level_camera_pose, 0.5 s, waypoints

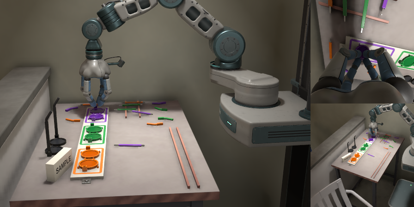R -216 442 1400, 0 100 0, -46 0 -89, 13, tips 0 -16 158, 16 0 157, 0 16 157, -17 0 158. Base. Camera 494, 0 31 95, 100 0 0
R446611600500600500454500411013t500500500i500500500m500500500r500500500 B500500500

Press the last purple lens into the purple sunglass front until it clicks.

R446613600500600500454500411012r501500499
